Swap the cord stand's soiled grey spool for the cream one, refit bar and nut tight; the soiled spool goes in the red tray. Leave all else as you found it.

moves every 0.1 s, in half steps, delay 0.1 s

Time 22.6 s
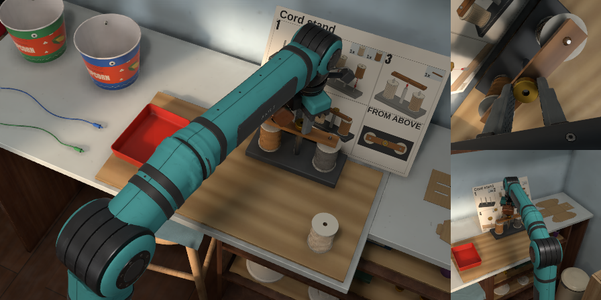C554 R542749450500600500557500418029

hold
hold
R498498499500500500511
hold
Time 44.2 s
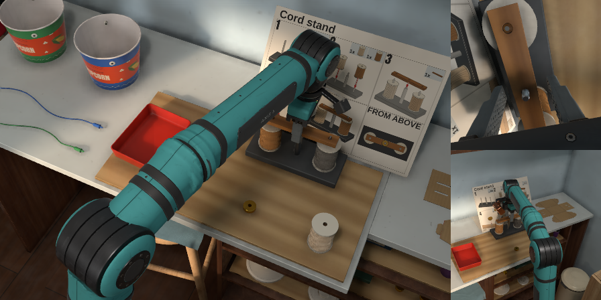C554 R542754450500600500456500410052

R499496498500500500460
R499498498500500500473
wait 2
R499486498
R499470498
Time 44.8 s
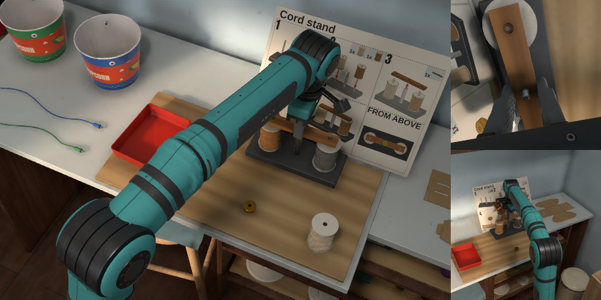C554 R542754450500600500456500410027

R499452498
R498442496
R492448484
R482464467
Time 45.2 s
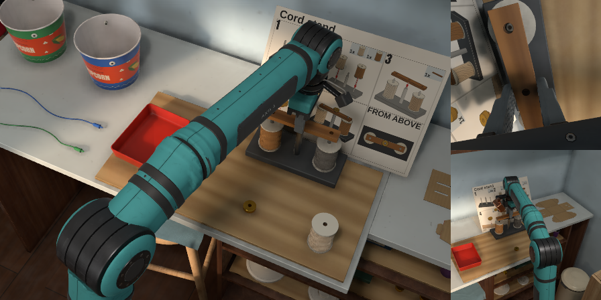C554 R542747450500600500456500410027

R469496442
R458524423
R454556414
R454574415
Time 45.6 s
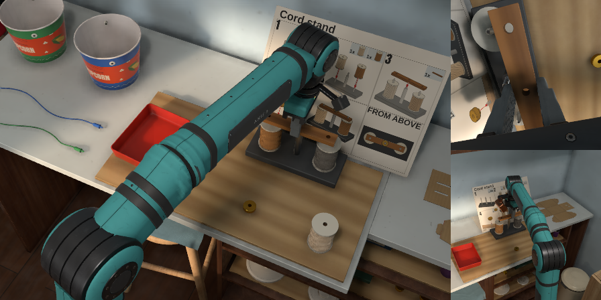C554 R537746440500600500456500410027

R461590425
R468598438
R475606454
R482606468
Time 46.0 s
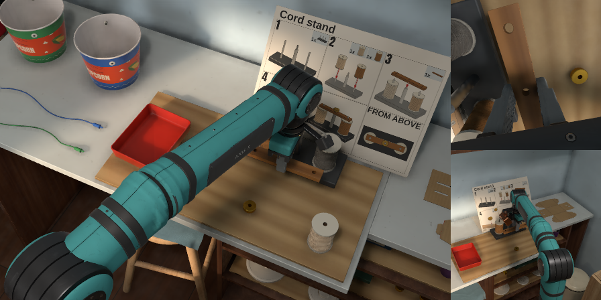C554 R531760429500600500456500410027

R489592483
R496570491
R498542496
R499522498
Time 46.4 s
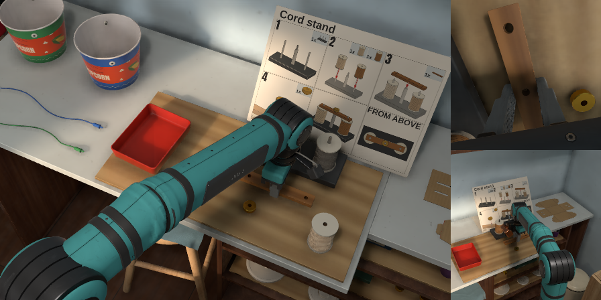C554 R529777425500600500456500410027

hold
hold
R497502499500500500519
hold
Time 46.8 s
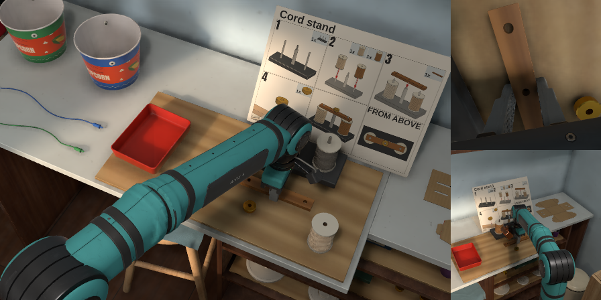C554 R529780425500600500456500410027

hold
hold
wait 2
R499482498
R500458500500500500534
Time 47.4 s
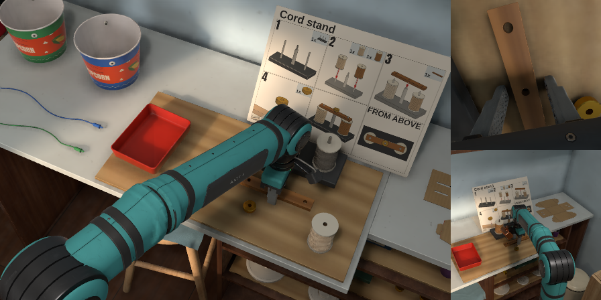C554 R528780425500600500456500410046

R506422504
R516396510
R531386518
R546386526
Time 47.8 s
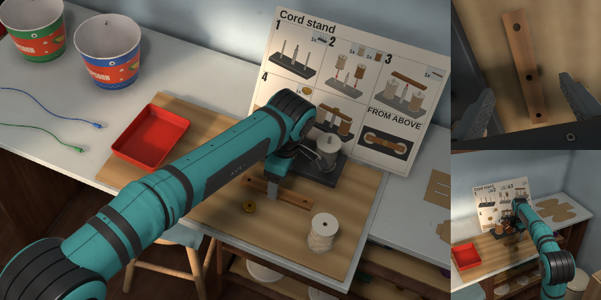C554 R531764426500600500456500410080

R560392536
R569400542
R581412547
R587428551
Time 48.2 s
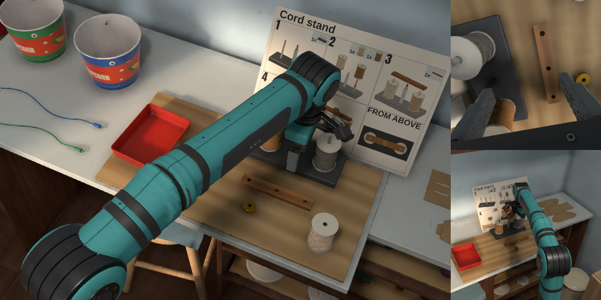C554 R542747433500600500456500410080

R586456549
R576486546
R553516532
R531532518
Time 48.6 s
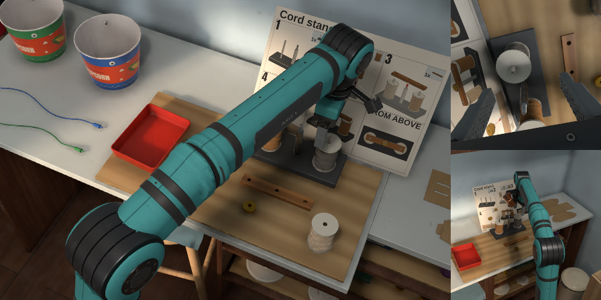C554 R556742441500600500456500410080

R512528506
hold
hold
R500498500
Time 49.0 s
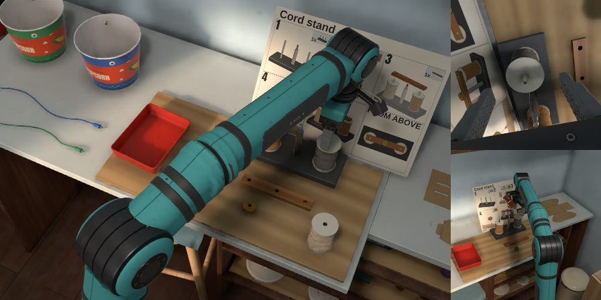C554 R557746442500600500456500410080

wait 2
R499498498
R499506498
R499522498
R499542498
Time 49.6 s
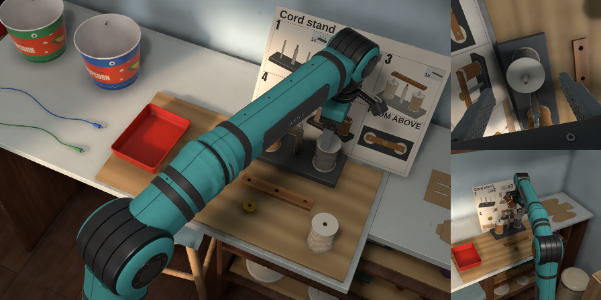C554 R558747442500600500456500410080

R499558498
R499556498
R499544498
R499526498
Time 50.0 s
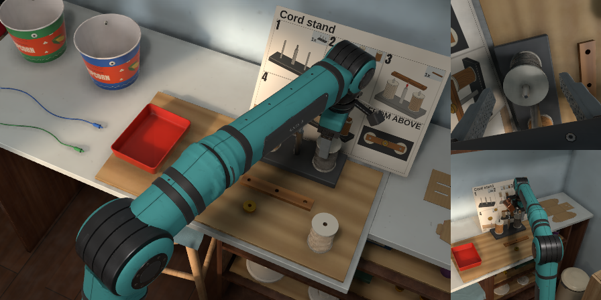C554 R558755442500600500456500410080

hold
hold
hold
R499498498500500500460
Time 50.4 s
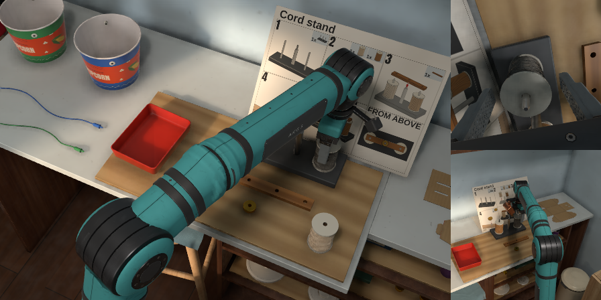C554 R558759442500600500456500410080

R499498498500500500460
R499498498500500500460
R497498499500500500460
R497498499500500500490
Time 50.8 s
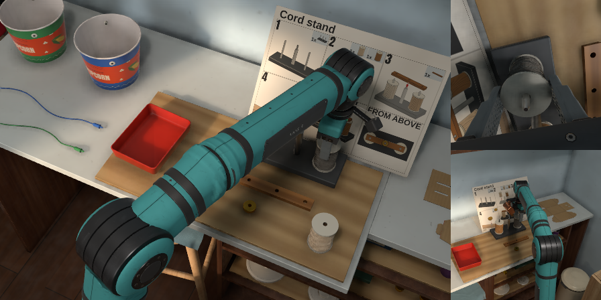C554 R558759442500600500456500410055

R497498499500500500490
R499498498500500500490
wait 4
R497472499
R497444499
R497404499
R499382498
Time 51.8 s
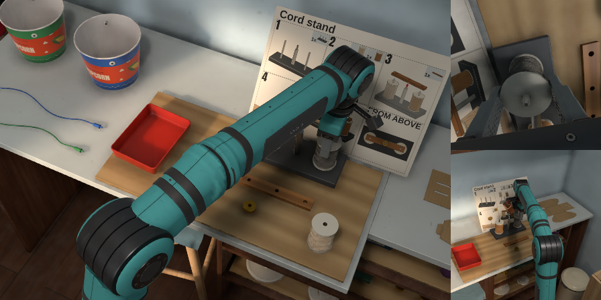C554 R558756442500600500456500410055

R499372498
R496380500
R473404504
R445432511
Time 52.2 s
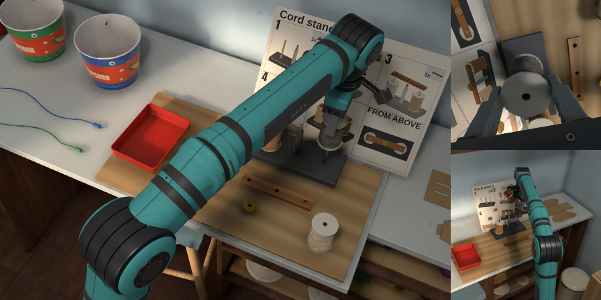C554 R558735442500600500456500410055

R409460518
R383480524
R369496528
R365502528
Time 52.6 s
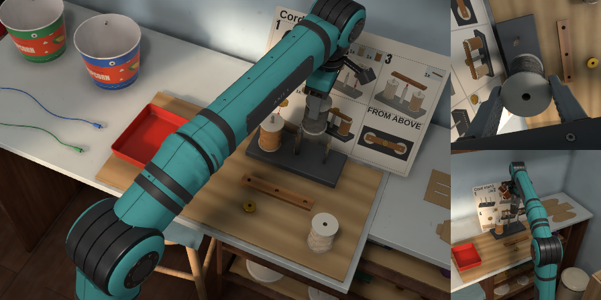C554 R545726445500600500456500410055

R365510528
R365514528
R365518528
R366520530
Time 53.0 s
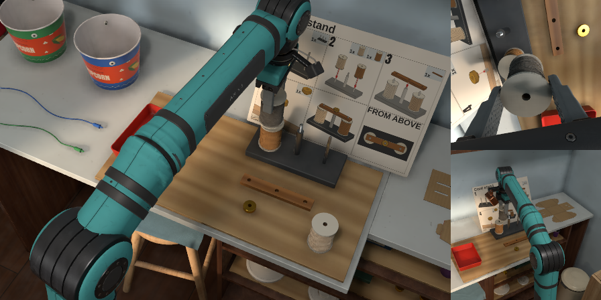C554 R521728450501600499456500410055

R367524529
R367526529
R368530526
R368534526
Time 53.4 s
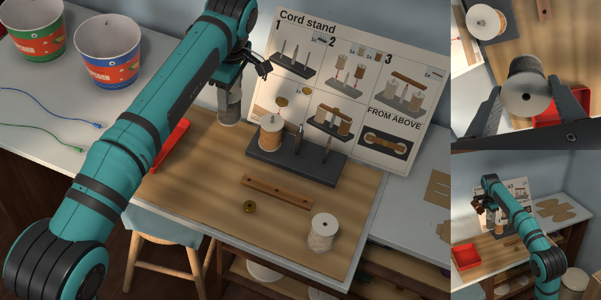C554 R498732456501600499456500410055

R370540525
R373544526
R379554526
R389560523
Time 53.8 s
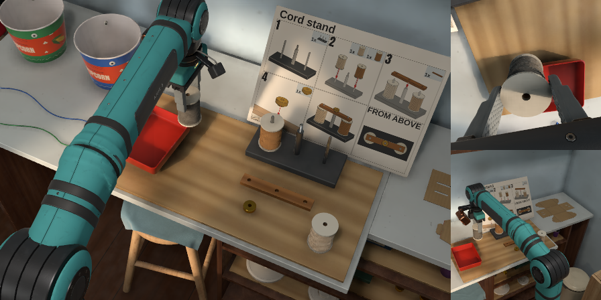C554 R475739461501600499456500410055

R417562516
R447554510
R477534502
R491514500
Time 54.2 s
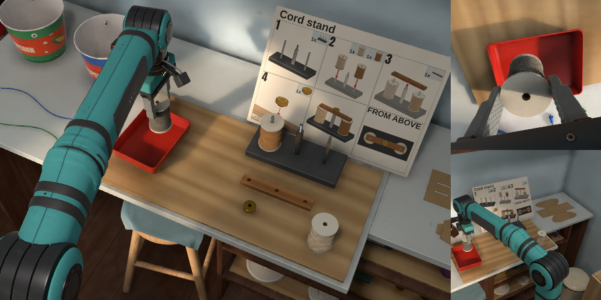C554 R459751465500600499456500410055

hold
hold
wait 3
R503496496
hold
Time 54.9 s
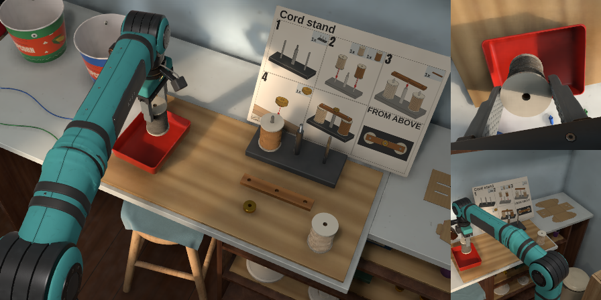C554 R458752465500600500456500410055

hold
hold
hold
R500508496
R500520496503500501500
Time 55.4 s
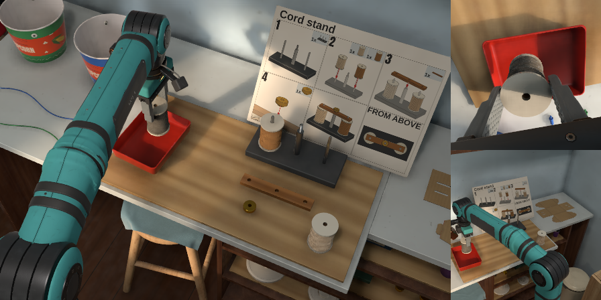C554 R459752465500600500456500410055

R501536497
R501544497
R501544497
R501536497
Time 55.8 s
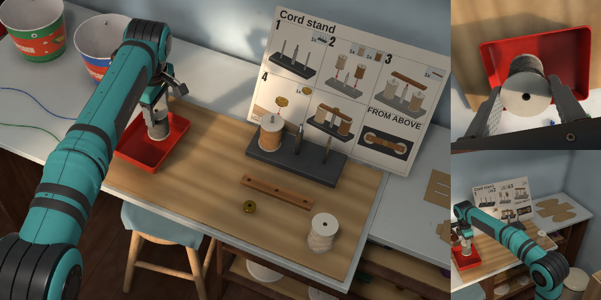C554 R459759465500600501456500410055

R500524496
R499512498
R498504496
hold
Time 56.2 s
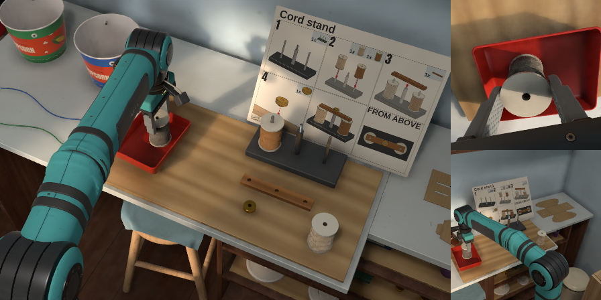C554 R459763464500600501456500410055

hold
R501500497500500500519
hold
hold
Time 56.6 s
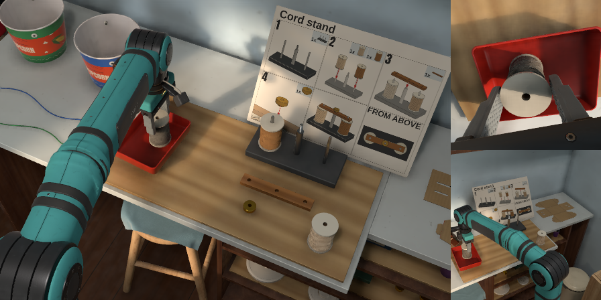C554 R459764465500600500456500410074

hold
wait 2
R499472498
R502448495500500500506
R518436482
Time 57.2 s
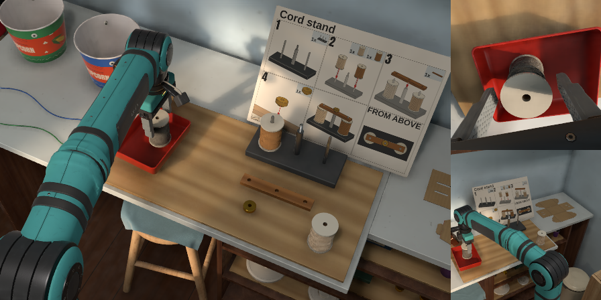C554 R459763465500600500456500410074

R539448466
R569464444
R589474428
R602480417
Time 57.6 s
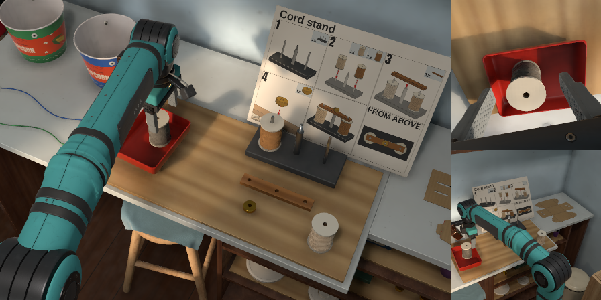C554 R466754459500600501456500410080

R605484414
R606488415
R606490415
R606492415
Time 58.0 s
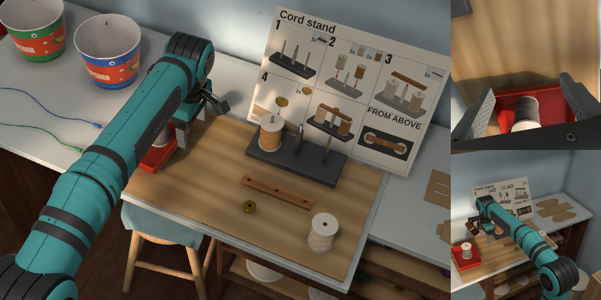C554 R482751446499600501456500410080

R605494414
R607496413
R607496413
R607498414
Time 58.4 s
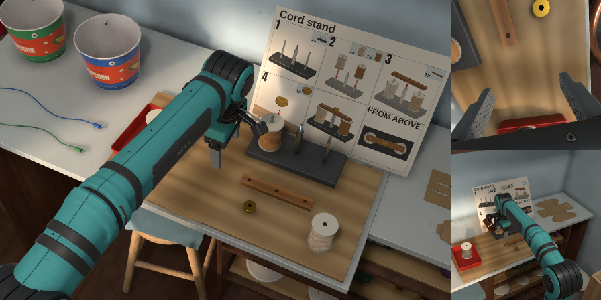C554 R501750431499600501456500410080

R606498415
R606500415
R606500415
R608502415
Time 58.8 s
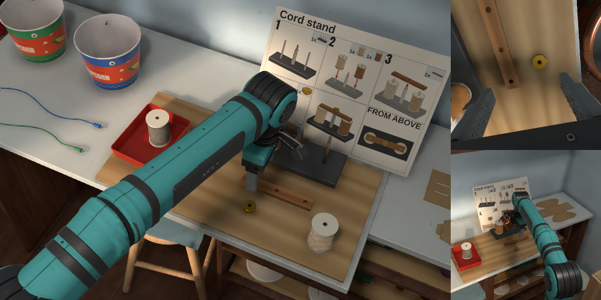C554 R521750415499600501456500410080

R607502415
R606504415
R601506420
R583510433
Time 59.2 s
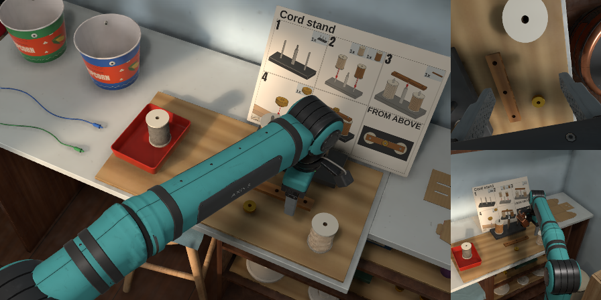C554 R538751402499600501456501410080

R561510451
R533508473
hold
hold
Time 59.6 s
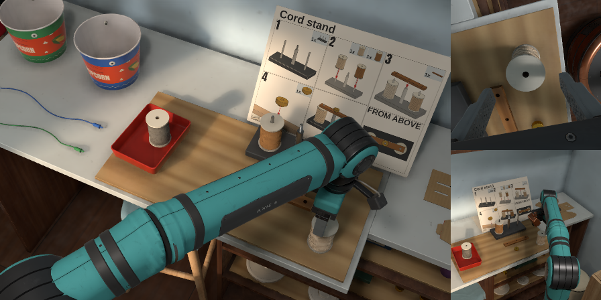C554 R550753392499600501456500410080

R497498499
hold
hold
hold
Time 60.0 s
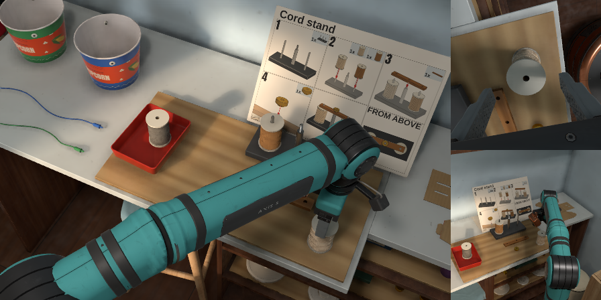C554 R550753392500600500456500410080

hold
R496498502
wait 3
R497512499
R496528497
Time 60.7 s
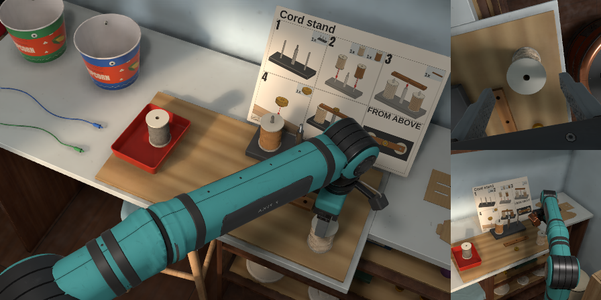C554 R550753393500600500456500410080

R496546497
R499552498
R499546498
R497532499
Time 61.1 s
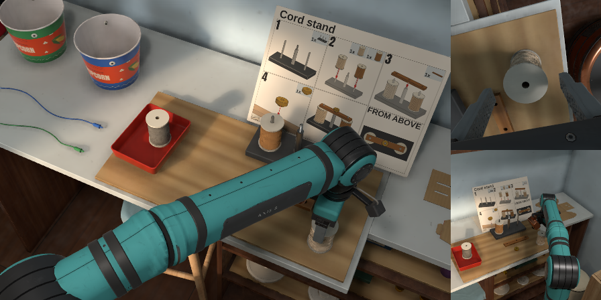C554 R550761392500600500456500410080

R497514499
hold
hold
R497498499500500500460
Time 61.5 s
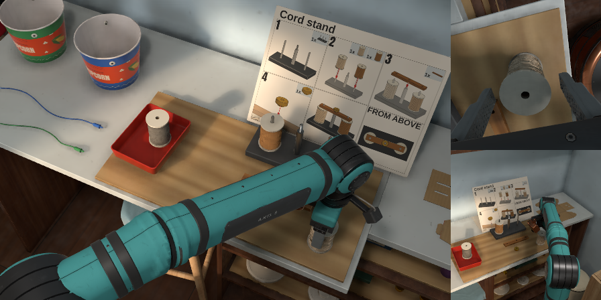C554 R550764392500600500456500410080

R497498499500500500460
R497498499499500498460
R499498498499500498490
R497498499500500500490
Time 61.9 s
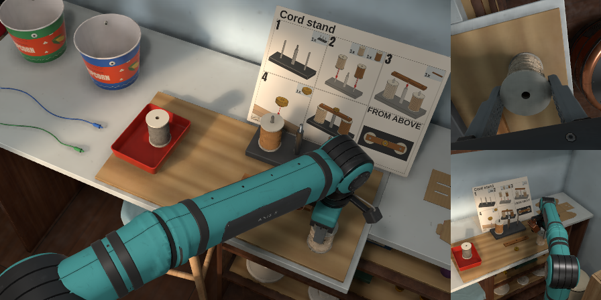C554 R550764392500600500456500410055

R497498499500500500490
hold
hold
hold
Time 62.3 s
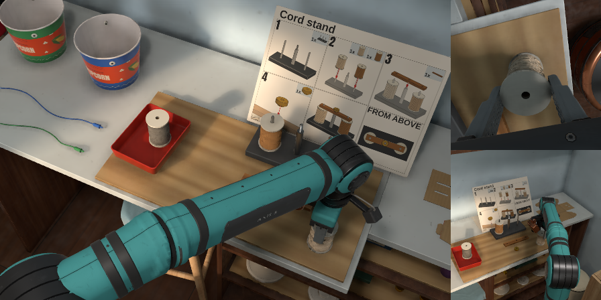C554 R550764392500600500456500410055

R500498500
hold
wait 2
R497486499
R498470501
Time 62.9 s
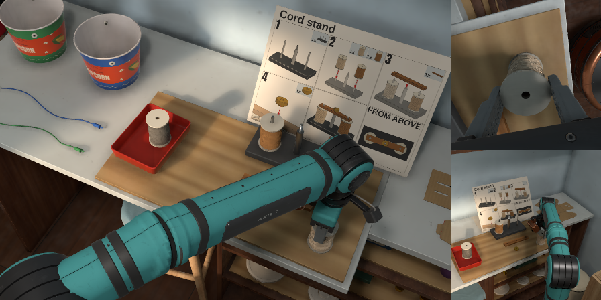C554 R550764393500600500456500410055

R501436515
R504412536
R507398565
R511400586
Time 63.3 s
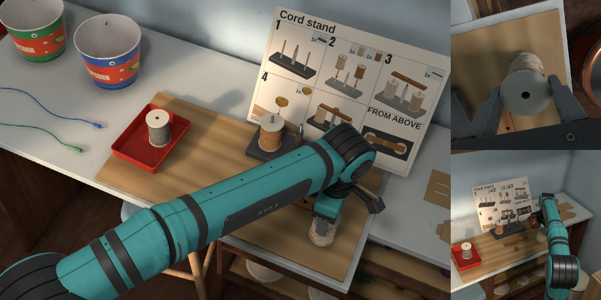C554 R551756395500600500456500410055

R514410602
R515420613
R516430619
R516436624503498501500
